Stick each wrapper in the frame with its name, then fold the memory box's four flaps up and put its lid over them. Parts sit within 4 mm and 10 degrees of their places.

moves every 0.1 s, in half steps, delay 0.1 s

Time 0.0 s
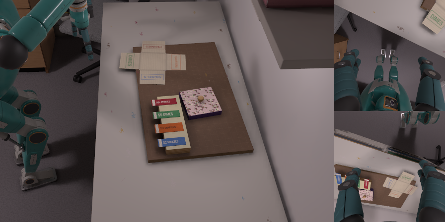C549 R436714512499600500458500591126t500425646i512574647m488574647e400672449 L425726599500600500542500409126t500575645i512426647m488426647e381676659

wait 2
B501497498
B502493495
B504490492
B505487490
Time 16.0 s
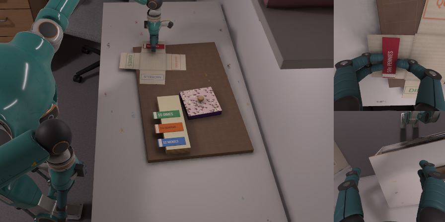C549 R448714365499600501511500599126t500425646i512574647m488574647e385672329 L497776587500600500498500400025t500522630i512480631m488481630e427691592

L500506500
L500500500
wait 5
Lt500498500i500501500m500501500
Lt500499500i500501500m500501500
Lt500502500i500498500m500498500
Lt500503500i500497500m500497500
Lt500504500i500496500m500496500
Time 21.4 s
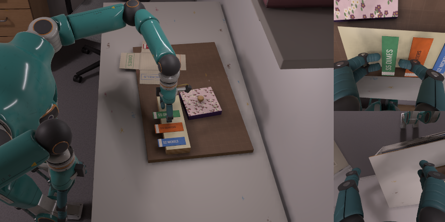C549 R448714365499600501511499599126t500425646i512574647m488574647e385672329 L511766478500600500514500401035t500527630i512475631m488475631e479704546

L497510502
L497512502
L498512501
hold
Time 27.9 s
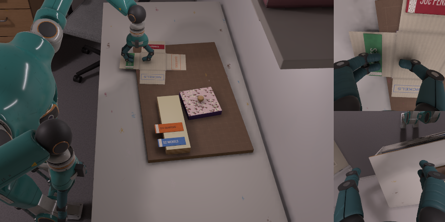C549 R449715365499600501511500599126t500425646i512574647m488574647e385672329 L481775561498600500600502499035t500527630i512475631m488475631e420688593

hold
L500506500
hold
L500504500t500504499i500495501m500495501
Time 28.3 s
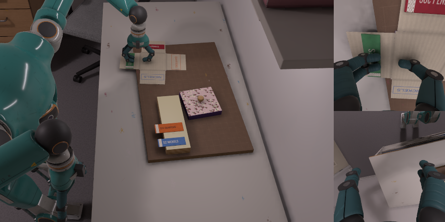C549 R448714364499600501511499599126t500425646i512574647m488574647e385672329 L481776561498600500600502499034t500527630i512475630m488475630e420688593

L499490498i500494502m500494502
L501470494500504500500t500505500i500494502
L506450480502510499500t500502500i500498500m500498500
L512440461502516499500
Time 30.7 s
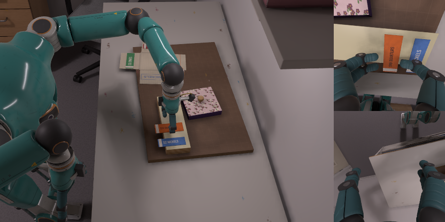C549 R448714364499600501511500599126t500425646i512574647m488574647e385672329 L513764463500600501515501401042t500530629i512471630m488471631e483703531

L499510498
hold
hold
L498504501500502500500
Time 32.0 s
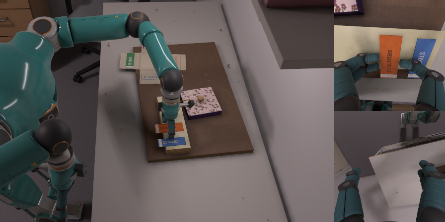C549 R448714365499600501511499599126t500425646i512574647m488574647e385672329 L512769462500600500513500401037t500527629i512473630m488473630e483706531

Lt500502500i500505500m500505500
Li500500501m500500501
Lt500499499i500501499m500501499
L501502497t500497499i500501499m500501499
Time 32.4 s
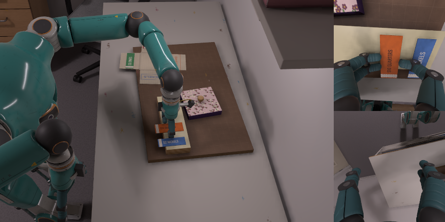C549 R448714365499600501511500599126t500425646i512574647m488574647e385672329 L512769463500600500513500401034t500528630i512477631m488477631e483706531

Lt500496499i500503499m500503499
hold
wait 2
L500494500
L501486502500502500500
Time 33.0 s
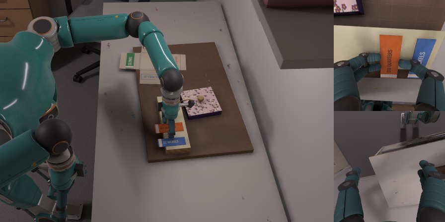C549 R448714365499600501511500599126t500425646i512574647m488574647e385672329 L512769462500600500513500401033t500527629i512476631m488476631e483706531

L501474509500506500500
L502466521500510500500
L504462543500520500500
L507460562500530500500
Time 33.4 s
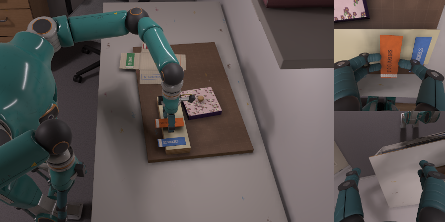C549 R448714364499600501511499599126t500425646i512574647m488574647e385672329 L513763466500600500506500400033t500527630i512476631m488476631e482704533

L511464582500540500500
L510472599502548499500
L512482612502556499500e465484581
L514486620500560500500
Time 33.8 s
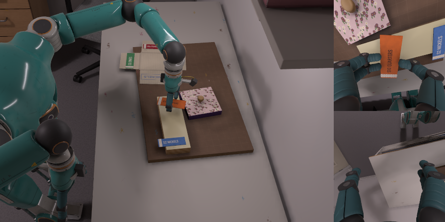C549 R448714365499600501511499599126t500425646i512574647m488574647e385672329 L515756485500600500474500403033t500527630i512476631m488476631e478700547

L514490623500562500500
L515494624500564500500
L515500624503564501500
L514504623502562499500
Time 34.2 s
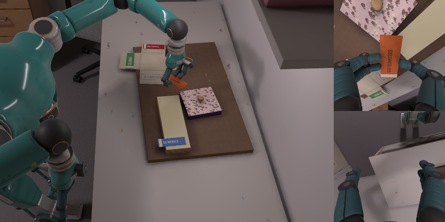C549 R448714365499600501511499599126t500425646i512574647m488574647e385672329 L518754512500600499433500426033t500527630i512476631m488476631e467699565

L514510623500562500500
L514514623500564500500e455494541
L514522620502562499500
L514532615502560499500
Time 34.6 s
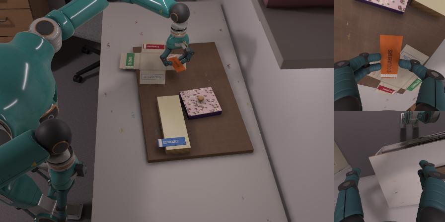C549 R448714365499600501511499599126t500425646i512574647m488574647e385672329 L521756539500600499407500464033t500527630i512476631m488476631e457698576

L511544596502550499500
L510548573502538499500
L506548546500526500500
L503546527500514500500
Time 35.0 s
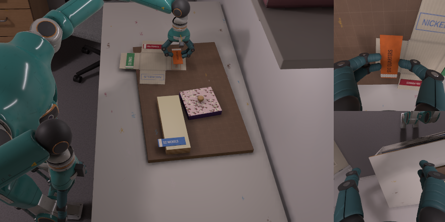C549 R448714365499600501511499599126t500425646i512574647m488574647e385672329 L523766559500600500400500497033t500527630i512476631m488476631e452700581

L502536511502506499500
L501522502
L500510500500502500500
hold
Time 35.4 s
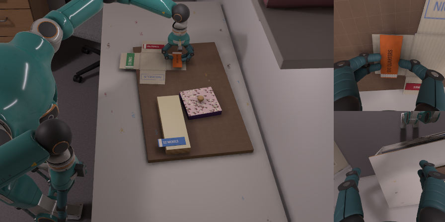C549 R448714365499600501511499599126t500425646i512574647m488574647e385672329 L523773561500600500400500502033t500527630i512476631m488476631e452703581

hold
hold
L496508501t500494498i500504499m500504499
L492516503t500493497i500505498m500505498
L493516504i500506498m500506498
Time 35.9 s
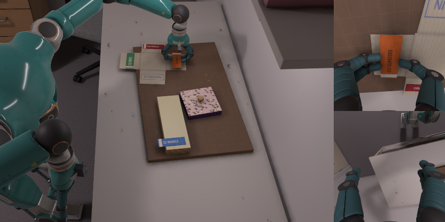C549 R448714365499600501511499599126t500425646i512574647m488574647e385672329 L522774561500600500400500502033t500527630i512476631m488476631e452703581

L498512501t500495498i500504499m500505499
Lt500498499i500502499m500502499
Lt500501500i500499500m500499500
Lt500503500i500498500m500498500
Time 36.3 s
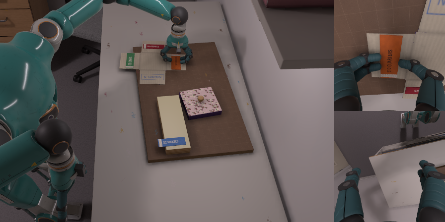C549 R448714365499600501511499599126t500425646i512574647m488574647e385672329 L522776561500600500400500502033t500527630i512476631m488476631e451704582

Lt500504500i500496500m500496500
Lt500503500i500495500m500495500
hold
Li500498500m500498500
hold
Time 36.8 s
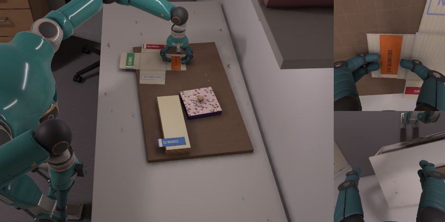C549 R448714365499600501511499599126t500425646i512574647m488574647e385672329 L522776561500600500400500502041t500530630i512472631m488472631e451704582

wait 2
L500494500
L501490502
L510492501499498496500
L519498500500498493500t500499500
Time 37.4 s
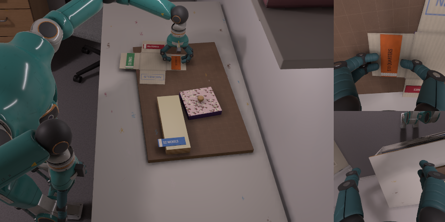C549 R448714365499600501511499599126t500425646i512574647m488574647e385672329 L522775561500600500400500502042t500530630i512471631m488472631e451704582

L513508498501500494500
L504514499
L500510500
hold
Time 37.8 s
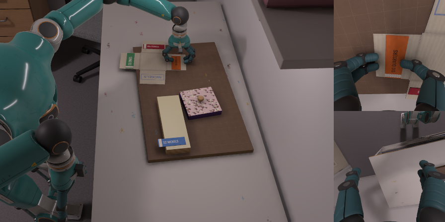C549 R448714364499600501511499599126t500425646i512574647m488574647e385672329 L525776561504600500400504502041t500529629i512471631m488472631e452704582

hold
L501488497t500498501i500503500m500502500
L499468491500496500500t500499500i500502499m500502499
L498448472500488500500t500496499i500504499m500504499
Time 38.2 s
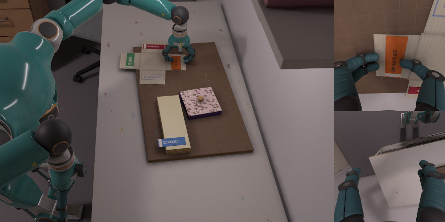C549 R449715365499600501511500599126t500425646i512574647m488574647e385672329 L525774561503600500400503501039t500529629i512472631m488472631e452704581

L494438451500478500500t500494498i500505498m500505498
L493440421500466500500t500500501i500501500m500501500e516476485
L491448396498456501500t500501501m500499501
L491460384499450503500i500498501
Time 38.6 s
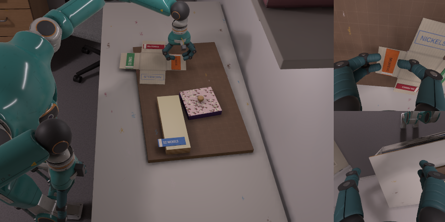C549 R448714365499600500511500599126t500425646i512574647m488574647e385672329 L524761547504600501402504481032t500525629i512476630m488476630e453700580

L487474379499446503500
L490480375498446501500
L490488375498446501500e552498441
L490494375498444501500e552496434
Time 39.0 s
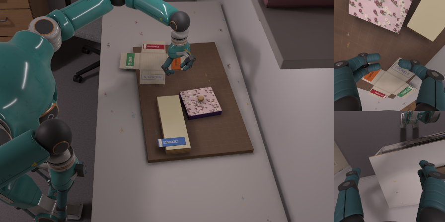C549 R448714365499600500511500599126t500425646i512574647m488574647e385672329 L521755520502600501417503445035t500527629i512474630m488474631e463699571

L488496376498444501500
L490496375498444501500
L491500377498446501500
L490504375498446501500
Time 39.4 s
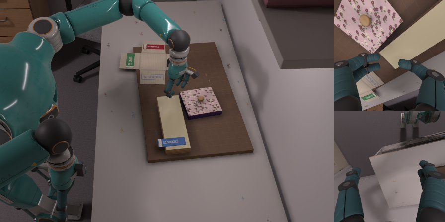C549 R448714365499600501511500599126t500425646i512574647m488574647e385672329 L519754493501600502447502415035t500527629i512474630m488474631e474699555

L488508376498444501500
L488512376497444499500
L490516380497446499500e522502399
L493522395497454499500
